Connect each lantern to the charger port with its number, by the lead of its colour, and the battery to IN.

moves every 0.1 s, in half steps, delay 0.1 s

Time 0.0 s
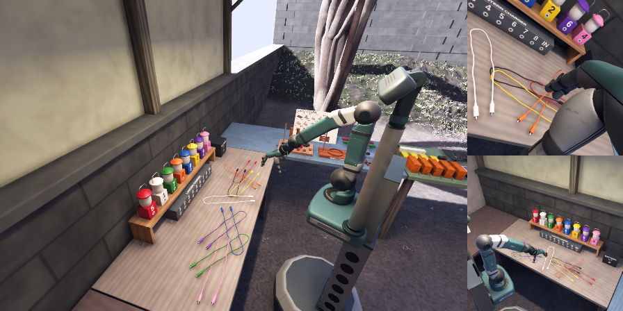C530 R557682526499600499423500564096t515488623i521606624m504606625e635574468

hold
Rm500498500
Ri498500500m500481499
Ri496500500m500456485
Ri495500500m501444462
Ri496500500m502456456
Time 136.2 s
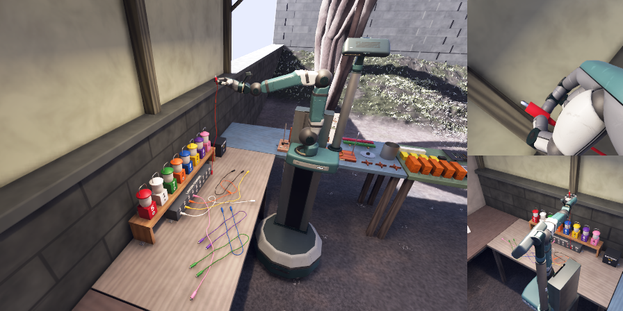C530 R473568569413490451451496587000t520536606i519557608m506546562e618559558

B504500500
B512500500
R500500497 B522500500
B532500500
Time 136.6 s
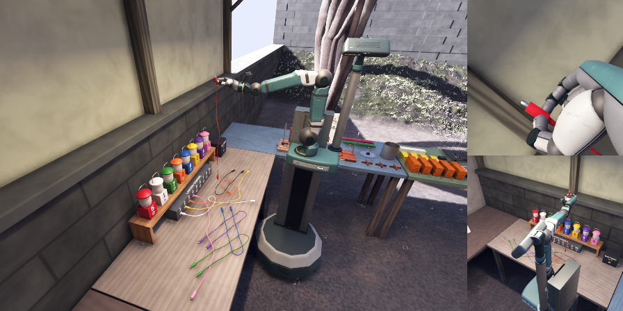C530 R472567567413490451451496587000t520536606i519556608m506546562e616559554

Rt500512493i503488492 B541500500
Rt500508496i502491495 B548500500
Rt499505498i501494497 B555500500
B561500500
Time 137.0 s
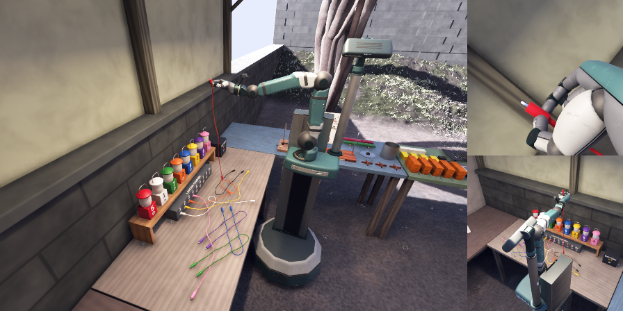C530 R465568550413490451451496587001t520535606i519556608m506546562e608559535

Ri501494496 B565500500
Rt500506497 B568500500
B570500500
B570500500
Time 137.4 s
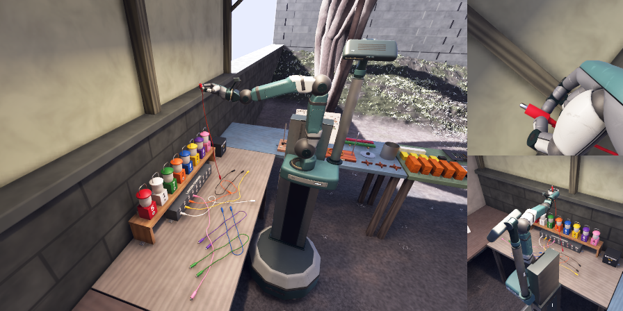C530 R454568524413490451451496587001t519535607i519557608m506546562e597559509

B567500500
B564500500
B559500500
B554500500
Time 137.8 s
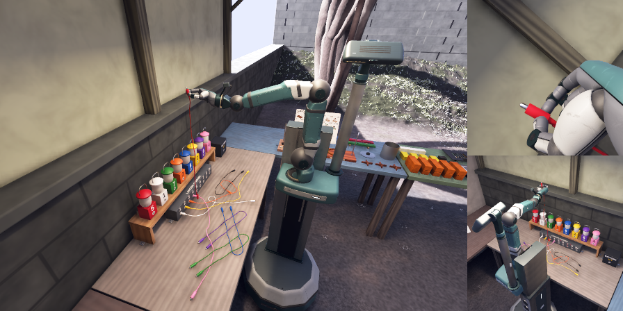C530 R443568497413490451451496587001t519535606i519557608m506546562e586559483

B546500500
B538500500
B529500500
B520500500
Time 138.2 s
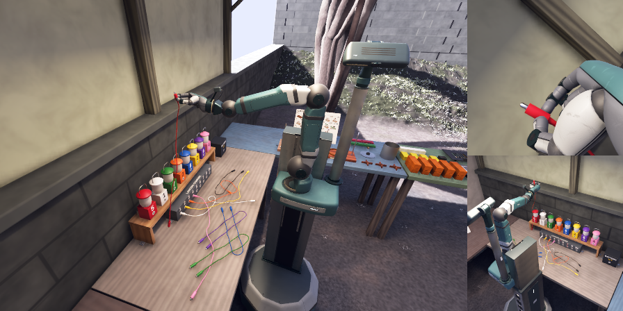C530 R435568480413490451451496587001t519535606i519557608m506546562e580559467

B509500500
hold
hold
hold
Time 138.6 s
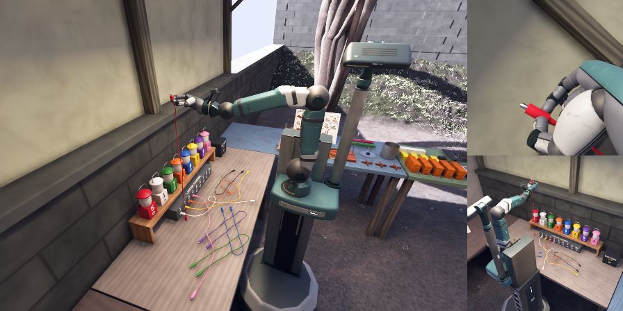C530 R434568477413490451451496587001t519535606i519557608m506546562e579559465

hold
hold
hold
hold
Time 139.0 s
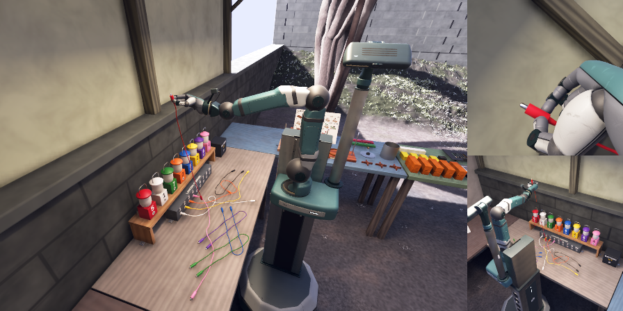C530 R434568477413490451451496587001t519535606i519557608m506546562e579559465

hold
hold
hold
hold
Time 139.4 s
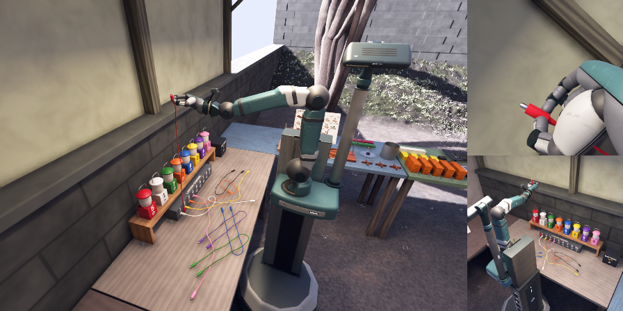C530 R434568477413490451451496587001t519535606i519557608m506546562e579559465

hold
hold
hold
hold
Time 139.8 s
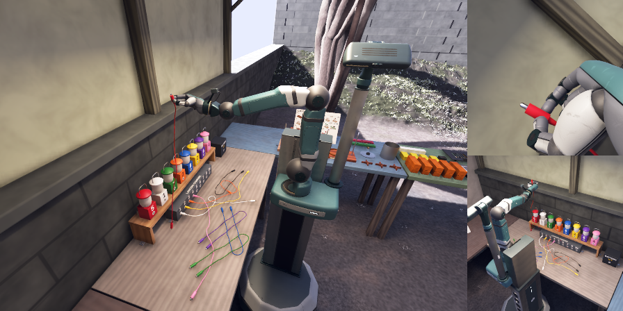C530 R434568477413490451451496587001t519535606i519557608m506546562e579559465

hold
hold
R499500494
R497502483500496500500
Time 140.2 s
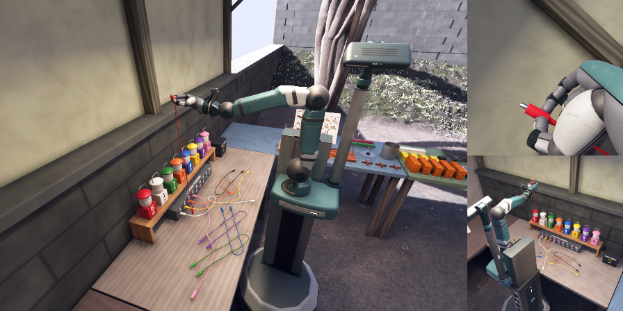C530 R434568476413490451451496587001t519535606i519557608m506546562e579559465

R491504461500492497500
R486508438501488496500
R483512411500482493500
R480518392499478492500
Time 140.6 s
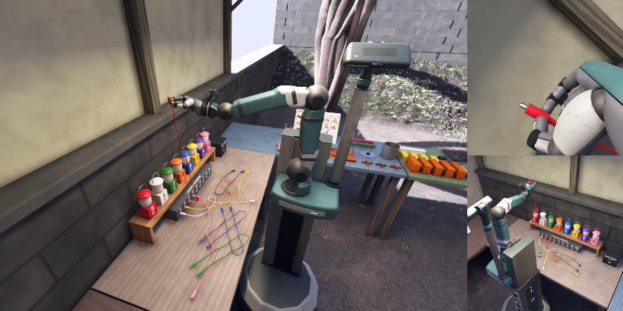C530 R432569467417492445445497584001t519535606i519557608m506546562e577559466

R480528382499476487500t500507496i501493496
R483544387501478486500t500509496i502492496
R496570413501482481500t500510495i502491495
R508594444502488477500t500511494i502489494
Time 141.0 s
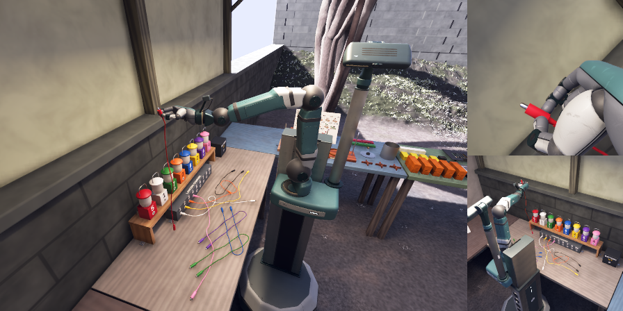C530 R429577443426499433433503574001t519535606i519557608m506546562e572559465

R521608485503496475500t501512493i502488492
R528610520504502474500t501514493i502487492
R532608541503508475500i503487492
R532604551502510477500
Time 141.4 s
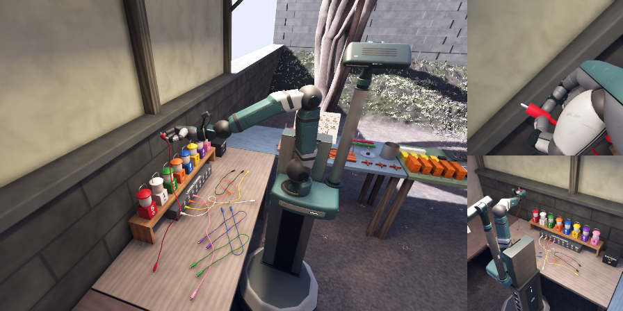C530 R433600443428514432434514573001t519536606i519557608m506546562e572559465

R533604556502512477500
R533602561502512477500
R533600563501514478500
R533598566501514478500
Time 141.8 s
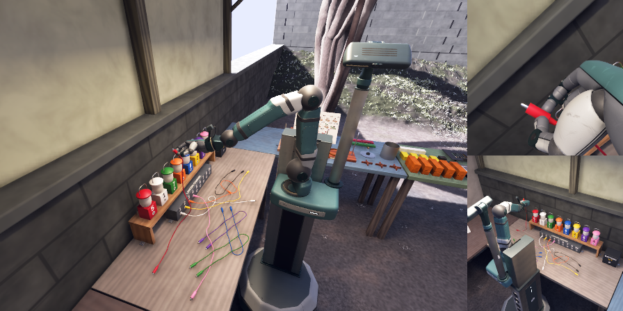C530 R440623455426527438443524579000t518536606i518557608m506546562e572559466

R534596569499516477500
R536594570499516477500
R536594573499516477500
R534592576498518476500
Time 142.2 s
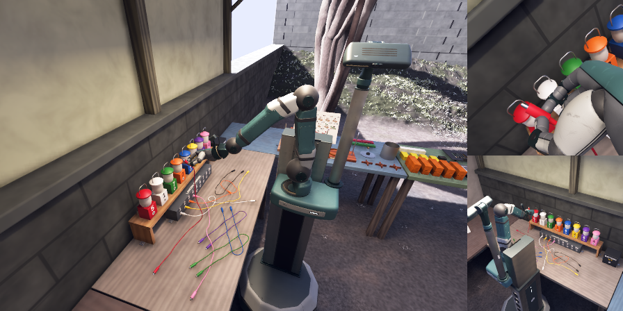C530 R448644469425538446457532584000t518536606i518557608m506546562e567560467

R532590578498520476500
R533588581498520476500
R533588583495520476500
R535588585495520476500
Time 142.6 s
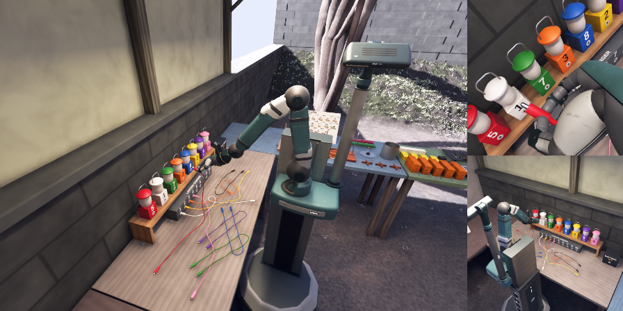C530 R455664485425550456475541588000t518536606i518557608m506546562e557561470

R534586586494520474500
R531586587494520474500
R528588587493518473500
R527590586493516473500
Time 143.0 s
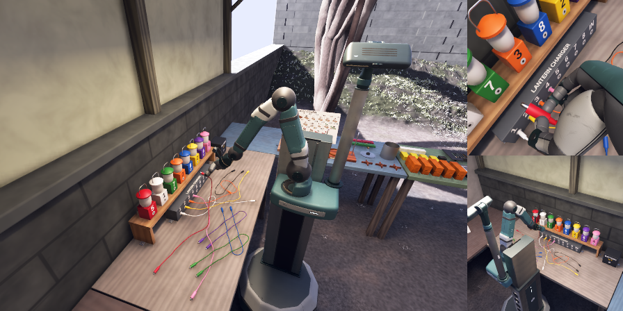C530 R462683502430561463496548588000t518536606i518557608m506546562e545566479

R522590585493514473500
R516592583492512474500
R507598582490510476500
R499602576491508479500
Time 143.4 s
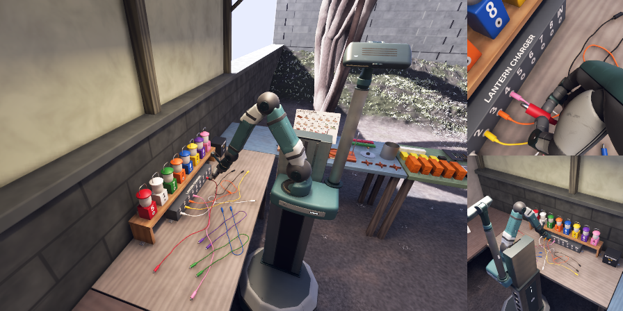C530 R465703519440572465514552584000t518536606i518557608m506546562e531577492

R485604568491506481500
R472604559492504487500
R460602548494502491500
R453594538496500495500
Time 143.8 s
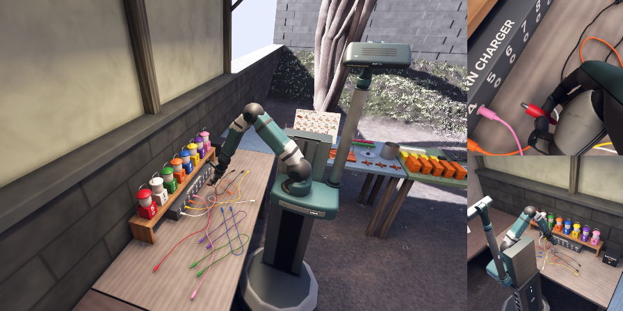C530 R461726532448577463524555580000t518536606i518557608m506546562e518596505

R460574525498500496500
R469552515
R481528509
R489512505
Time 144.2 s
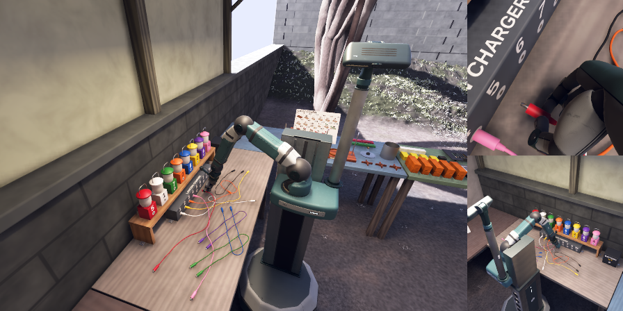C530 R453741537450577461525556579000t518536606i518557608m506546562e511609508

R496504502t501509495i502490494
R499500502500498500500t500505497i501494496
hold
R500500500500500500500
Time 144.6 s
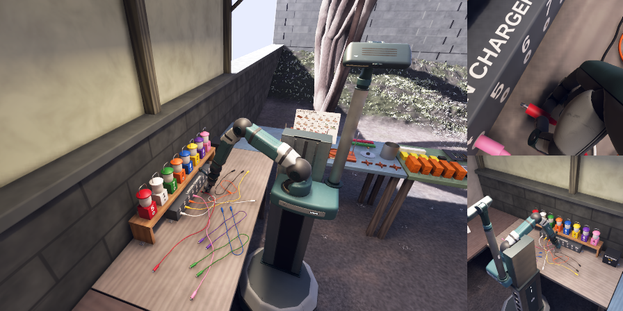C530 R452742537450578461525556579001t518535606i518557608m506546562e511610509

R500500500i501494497
R493500503
R485500504500502503500
R481500506
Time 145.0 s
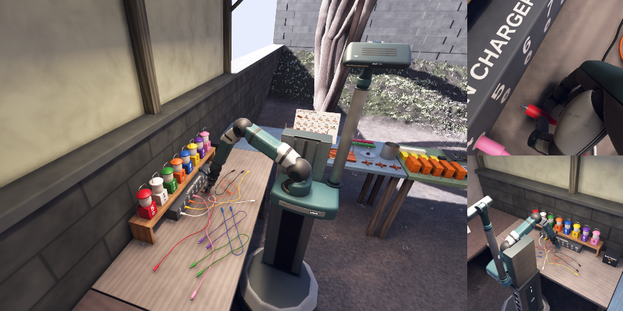C530 R451742538450577461525556579001t518535606i518557608m506546562e511611509

R481500506500500503500
R485500507
R486500505
R489498505
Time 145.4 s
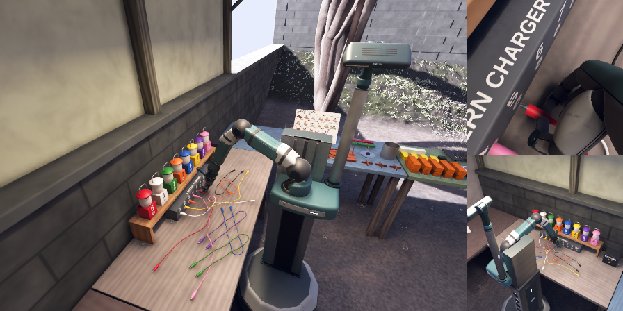C530 R447742539449577462525556579001t518535606i518557608m506546562e510612509

R490500503
Rt501507497i501493496
Rt502508496i502492495
Rt502510496i502490495
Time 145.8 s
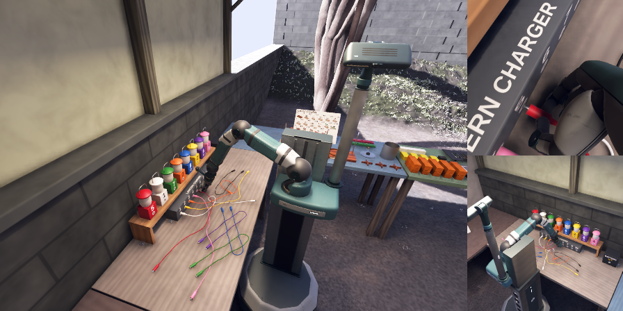C530 R446742539449577462525556579001t518535606i518557608m506546562e509613509

Rt502511495i502489494
Rt502512494i502488493
R494498501t503516491i504484490m500499501
R492496501t504524484i506477483
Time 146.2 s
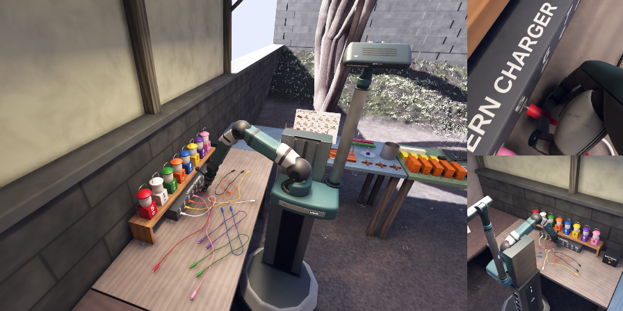C530 R446742539449577462525556579001t518536606i519557608m506546562e509613509

R486496502t504526482i505475480
R483494503t504527481
R479492505i507475479
R476492505
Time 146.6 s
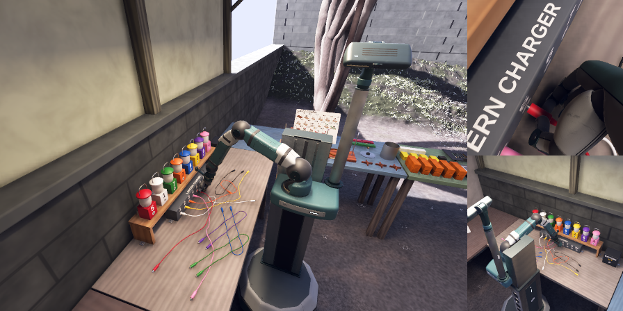C530 R445742539449577461525556579000t518537606i518557608m506545563e509614508

R478492504502498501500i507474478
R478492504
hold
hold
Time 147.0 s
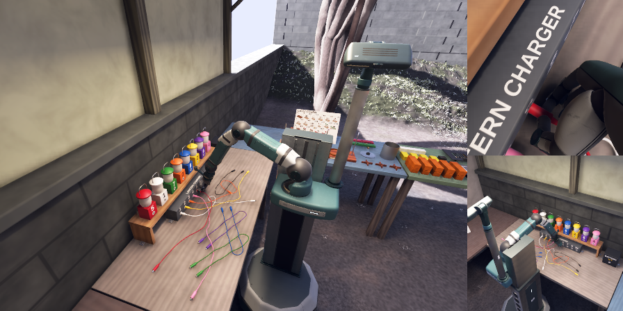C530 R444741539449577461525557579000t516538605i518558609m506545563e509614508

R482494504t504520487i505478485
R485494504t502507496i502491496
R489496502502500501500t500499500i500501500
R496498502500500500500t501497500i500503500
R509494501t500494501i499504499
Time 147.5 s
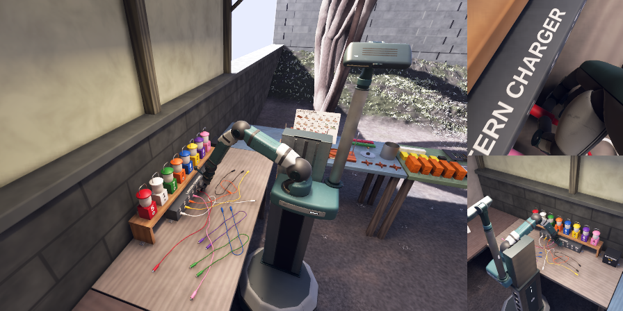C530 R443741540449577461525557579001t516537605i518561609m506545563e509614508

R522486504500502500500t501490502i499506499m500499505
R536466504t501493502i499506499m500498507
R541446498502498501500t501497500i500503499m500498508
R526426464509482504500i500500499m500500506
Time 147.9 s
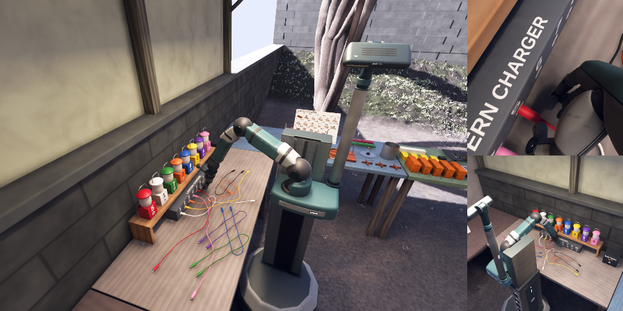C530 R450734540448577462525556579011t517529607i517567608m506543569e513605508

R506410430516466509500i500498500m500501504
R490406409522456511500m500501503
R482410403522452511500
R480416404520454510500
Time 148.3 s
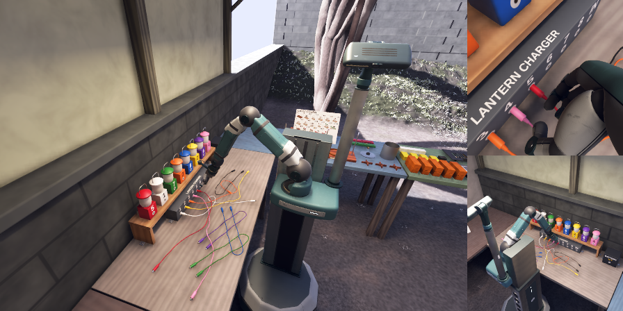C530 R449715523454579459496545589010t517529606i517565608m506543574e520588496

R482426413517460510500
R485446432514470508500
R490466456508482506500
R494484478503492502500
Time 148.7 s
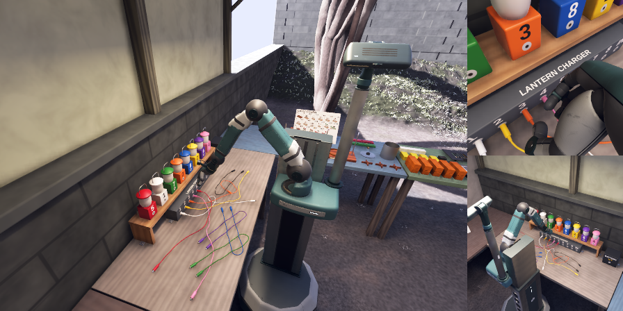C530 R447703510459581458473534590010t517529606i517565608m506543574e525580487

hold
hold
R498502499500500500500
hold
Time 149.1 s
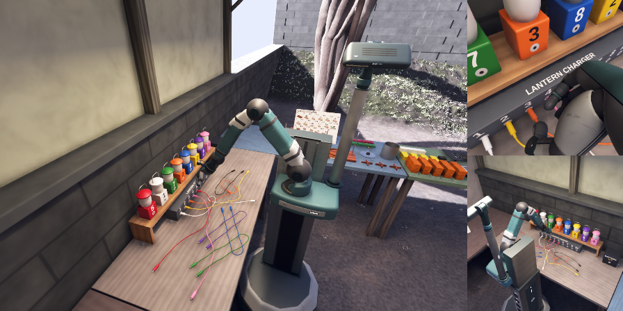C530 R447703509459581457472533590010t517529606i517565608m506543574e525579486

B507500500
B519500500
B532500500
B543500500
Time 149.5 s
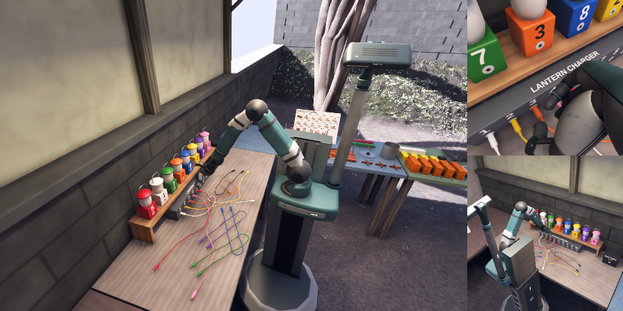C530 R444703502459581457472533590010t517529606i517565608m506543574e522579480

B553500500
B560500500
R500500497 B564500500
B564500500
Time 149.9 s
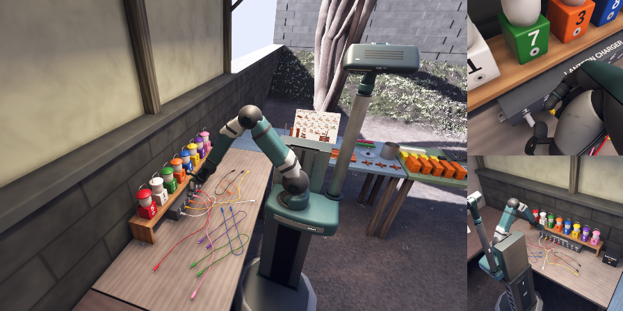C530 R434703479459581457472533590010t517529606i517565608m506543574e513579457

B561500500
B555500500
B547500499
B537500499
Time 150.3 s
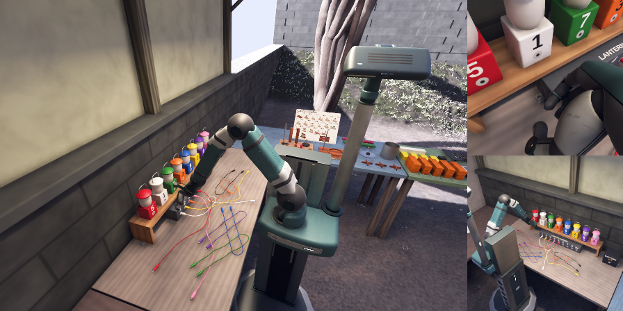C530 R425703457459581458472533590010t517529606i517565608m506543574e503579435

B525500500
B512500500
hold
hold
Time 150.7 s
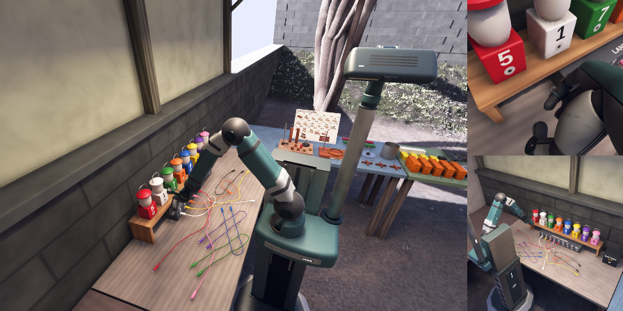C530 R423703451459581458472533590010t517529606i517565608m506543574e501579429

hold
hold
hold
hold
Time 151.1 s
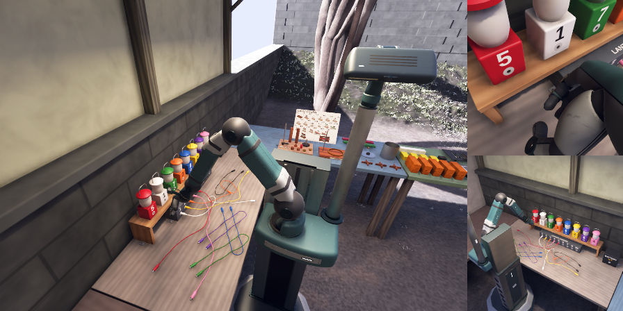C530 R423703451459581458472533590010t517529606i517565608m506543574e501579429

R499508492502496501500
R495516476505490504500
R492532457511480505500
R490548439514470508500
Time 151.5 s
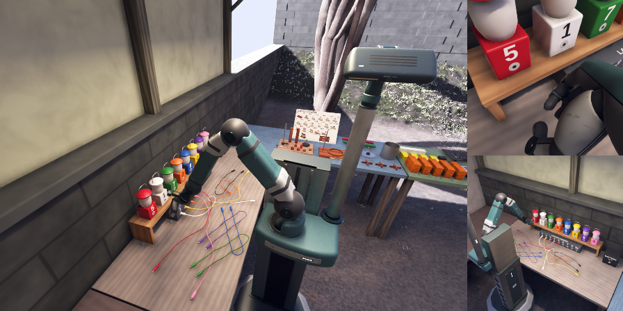C530 R422706446460581458465529589010t517529606i517565608m506543574e498581428

R490564421517464510500
R487572412521460512500
R488574407522458514500
R490574409521460512500
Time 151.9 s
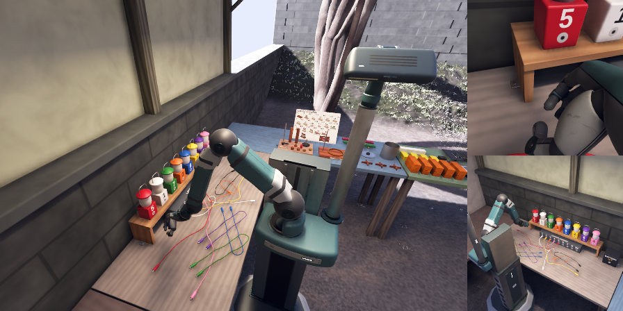C530 R419721429466585460439512578010t517529606i517565608m506543574e487592423

R492572423518468513500
R493568438515474511500
R497552463508486506500
R499534484
